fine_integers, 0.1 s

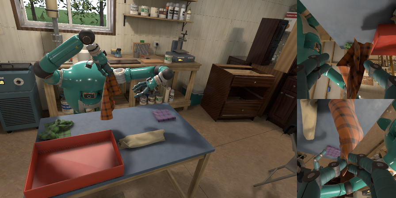R 448 70 364, -19 46 -87, -89 -45 -5, 0, tips 0 -9 143, 12 8 145, -12 8 145. L 456 238 238, -23 -78 -58, 97 -25 -4, 67, tips 0 43 146, 12 -41 147, -12 -41 147. Base. Camera 1330 -113 689, -79 40 -46, 40 91 11
44790,6961,36358,-23669,14368,5922,0,0,-861,14349,1151,819,14508,-1151,782,14487,45607,23814,23816,18826,14920,-10058,6685,0,4270,14593,1151,-4137,14676,-1151,-4112,14697,0,0,0

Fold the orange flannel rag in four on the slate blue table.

45125,6731,36358,-24183,13688,6076,0,0,930,13352,1151,-662,13813,-1151,-584,13874,45647,22246,24891,18513,14068,-10837,6690,0,4295,14593,1151,-4175,14677,-1152,-4150,14699,0,22,0
